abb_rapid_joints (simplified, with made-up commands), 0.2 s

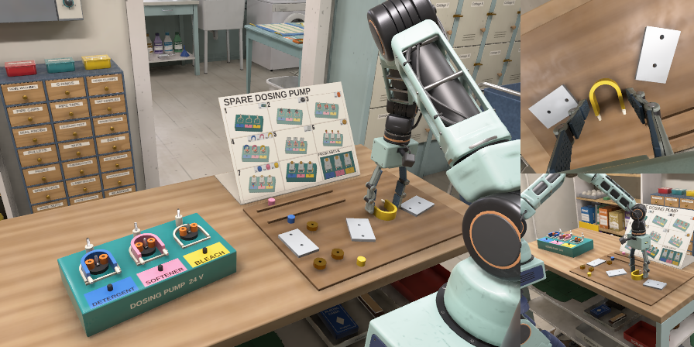R joints 2 52 -38 94 40 49 129, 501 -256 40, 0 1 -100, 10 99 1, 76. Torso joints 344. Base. Camera -208 512 635, 78 -43 -46, -47 -88 3
MoveAbsJ [2.4,51.8,-38.0,93.5,40.3,49.2,128.8], v10, fine, tool0;
g_MoveTo 76.0;
Set_torso [343.8];
Set_base [0.0,0.0,0.0];

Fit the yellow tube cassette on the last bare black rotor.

MoveAbsJ [2.0,51.8,-38.1,93.7,40.0,48.8,128.7], v10, fine, tool0;
g_MoveTo 47.0;
